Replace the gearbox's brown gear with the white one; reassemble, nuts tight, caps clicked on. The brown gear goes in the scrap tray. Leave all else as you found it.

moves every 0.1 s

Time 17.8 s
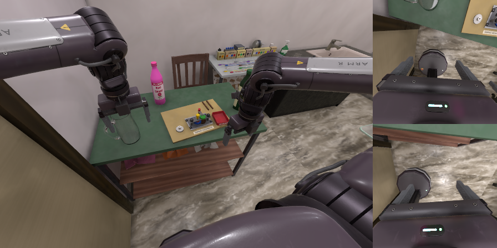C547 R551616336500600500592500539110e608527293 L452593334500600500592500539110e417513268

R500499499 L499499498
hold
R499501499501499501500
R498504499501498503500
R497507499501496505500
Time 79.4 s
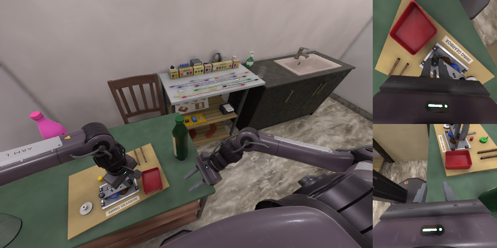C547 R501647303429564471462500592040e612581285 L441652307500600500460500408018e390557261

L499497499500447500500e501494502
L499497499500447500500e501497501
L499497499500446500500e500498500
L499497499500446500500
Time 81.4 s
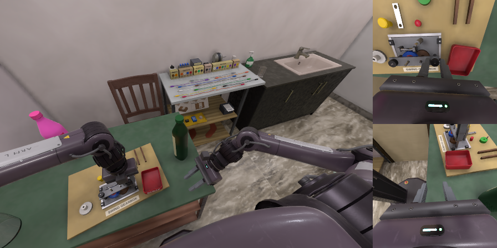C547 R501646303429564471462500592040e612581285 L440651307500600500593500536028e389558261

hold
hold
L500500499500504500500
L500500499500524500500
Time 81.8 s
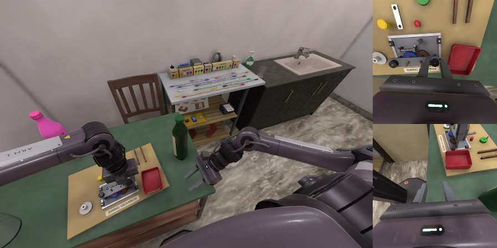C547 R501646303429564471462500592040e612581285 L441652307500600500596500529028e390558261

L500499499501545500500e502490503
L500499499501554500500
L499499498500556500500
L499499498500556500500e502488503
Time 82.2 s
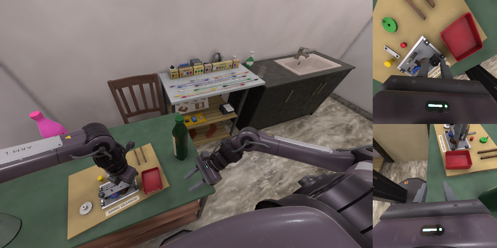C547 R501646303429564471462500592040e612581285 L440652307500600500587500450028e390554262

L499499499500556500500
L500499499500556500500
L500500499500556500500e507487506
L500499499500556500500
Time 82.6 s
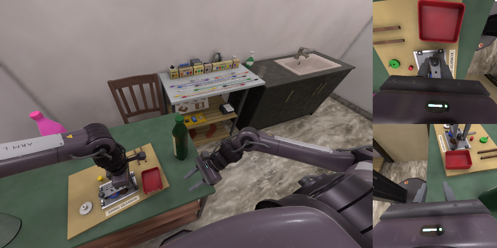C547 R501646303429564471462500592040e612581285 L440652307500600500519500402028e392548263

L500499499501556500500
L500499499501556500500e507486505
L499500498500556500500
L499499499500556500500
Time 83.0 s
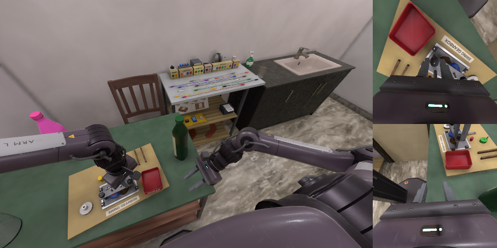C547 R501647303429564471462500592040e612581285 L440652307500600500439500421028e394542265

L500499499500556500500e509486505
L500499499500556500500
L499499499501556500500e504493502
L499499498501556500500e502498501
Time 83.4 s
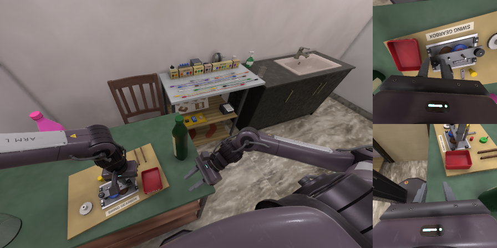C547 R501646303429564471462500592040e612581285 L440652307500600500400500494028e397537266

L499500498500556500500e501500501
L500500499500556500500e500503501
L500499500500556500500e499501500
L500499499500556500500e499503500
